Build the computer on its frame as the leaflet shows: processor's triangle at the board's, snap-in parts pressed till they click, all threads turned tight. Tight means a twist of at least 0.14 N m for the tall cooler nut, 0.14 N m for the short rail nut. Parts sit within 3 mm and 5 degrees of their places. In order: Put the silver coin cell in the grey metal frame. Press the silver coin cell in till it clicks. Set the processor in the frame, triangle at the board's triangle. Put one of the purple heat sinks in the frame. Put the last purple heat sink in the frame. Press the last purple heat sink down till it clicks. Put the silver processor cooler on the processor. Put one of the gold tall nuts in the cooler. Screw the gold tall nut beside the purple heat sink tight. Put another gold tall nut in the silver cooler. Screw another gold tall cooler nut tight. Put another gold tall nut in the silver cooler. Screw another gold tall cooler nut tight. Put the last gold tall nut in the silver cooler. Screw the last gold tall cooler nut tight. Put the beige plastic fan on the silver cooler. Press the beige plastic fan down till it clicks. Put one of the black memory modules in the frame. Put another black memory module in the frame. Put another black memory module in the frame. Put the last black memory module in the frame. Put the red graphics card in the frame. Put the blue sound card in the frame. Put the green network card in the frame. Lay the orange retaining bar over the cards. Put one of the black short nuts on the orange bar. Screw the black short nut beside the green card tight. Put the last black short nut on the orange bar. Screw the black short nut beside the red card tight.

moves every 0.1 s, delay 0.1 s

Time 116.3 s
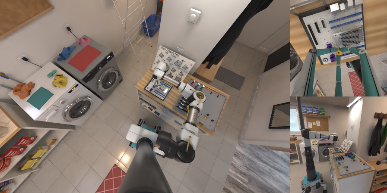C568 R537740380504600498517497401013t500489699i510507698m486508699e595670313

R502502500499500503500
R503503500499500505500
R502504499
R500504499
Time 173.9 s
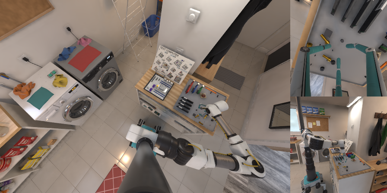C568 R647751308507599510556488582059t500464700i531518700m469518700e642661210

hold
R498486499
R497474497500503499500t500498500i502501500m498501500
R492471488501514498500t500492500i507504500m493504500
R486481478502526498500t500487500i511507500m489507500
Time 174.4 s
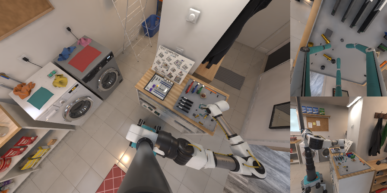C568 R647747308507599510556487582060t500463700i532518700m468518700e642660209

R483500474503530498500t500488500i511506500m489506500
R485516477503527498500m494504500
R490525485502517498500
R495526493
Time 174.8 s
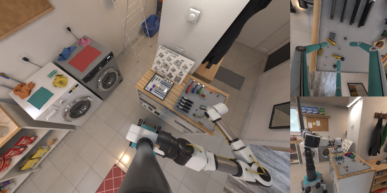C568 R643745301513599510578483560089t500449700i544525700m456525700e641656204

R497517497
R498508499500501500500
hold
hold
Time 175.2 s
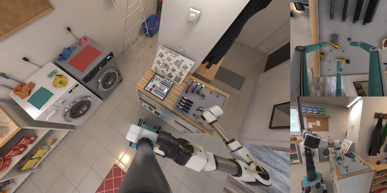C568 R642752299515598510582482554090t500448700i545525700m456526700e640657203

hold
R499503500
R499507500
R498511500
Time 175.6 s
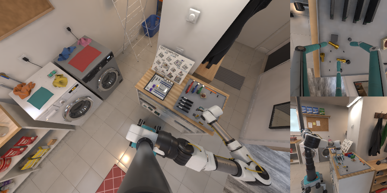C568 R642753299515598509583482554090t500448700i545525700m456526700e641657204

R498512500
R499510500
R499508500
hold
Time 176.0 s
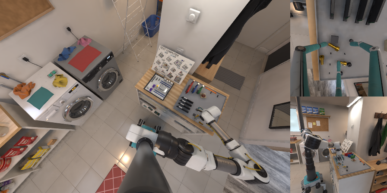C568 R642757299515598509583482554090t500448700i545525700m456526700e641659205

hold
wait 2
R501499501
R503499503
R505499504
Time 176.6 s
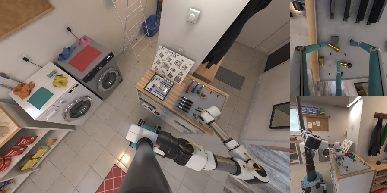C568 R642758299515598509582482554090t500448700i545525700m456526700e641659205

R506498505
R506498504
R506498505
R505499504
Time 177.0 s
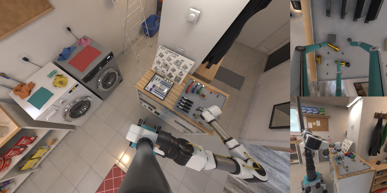C568 R644758300515598509582482554090t500448700i545525700m456526700e641660206

R505499504
R504499503
hold
hold
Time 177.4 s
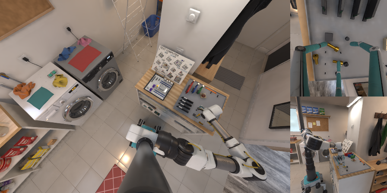C568 R647758302515598509582482554090t500448700i545525700m456526700e641661207

hold
R498490499
R497482498499500501500t500503500i497499500m502498500
R494478496497500505500t500508500i493496500m507496500
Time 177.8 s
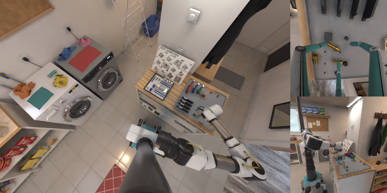C568 R647757302515598509582482554090t500448700i544525700m456526700e641661207

R490481494494500510500t500512500i490494500m510494500
R489487494492500512500t500512500i490494500m510494500
R489491495493499510500t500512500i489494500m510494500
R492494497495499507500t500505499i494497499m506496499
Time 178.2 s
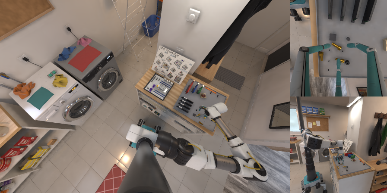C568 R644751300504600503584495554062t500463700i533519700m467519700e641660207

Rt500502500i499499500m502499500
Rt500502500i498499500m503499500
R499499499t500510498i489494498m511494498
Rt500501500i498499500m501499500
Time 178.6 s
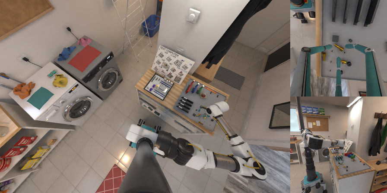C568 R642751299500600500583500555050t500469700i527516699m473516700e642660209

R499497499
R499485499i505503501
R499474500500498500500t500503500i498499500m503499500
R499472500498488504500t500509500i492495500m509495500
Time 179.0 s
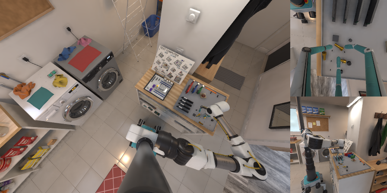C568 R642748299500600500583500555049t500469700i526515699m474515700e641660209

R501479501496474509500t500512500i490494500m510494500
R502489502495460515500t500507500i495497500m504497500e504504518
R503496503496451519500t500505498i494496498m507496498e504509526
R503500503499447522500t500502500i499499500m502499500
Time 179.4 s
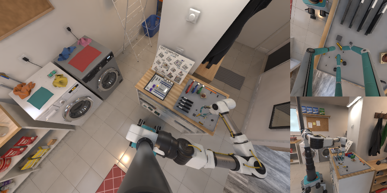C568 R642742299489599494560512579026t500481699i517510699m483510699e642660211

R502503502501446525500t500502500i497499500m503499500
R502505502504447527500t500508498i490495497m510495497
R502506502507448528500t500499500i500501500m500500501
R503507502511450530500t500505499i495497498m506496498
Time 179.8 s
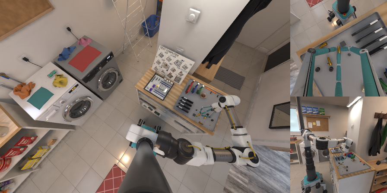C568 R642743299466592482496518598009t500487698i509506697m492505697e643665222

R502508501513451531500t500497502i504502503m495503502
R502508501516454532500i503501502m496502501
R501509502517457532500t500497501e493515545
R500514501515467526500e494509541
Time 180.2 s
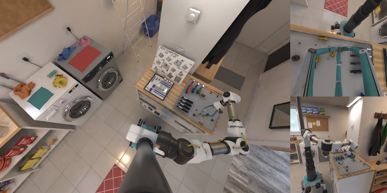C568 R642745299447579471440489580018t500484700i513508699m487507699e642672235

R500518501512476519500e494506536
R500522500507487510500e494508525
R499523499e495510518
R499516499
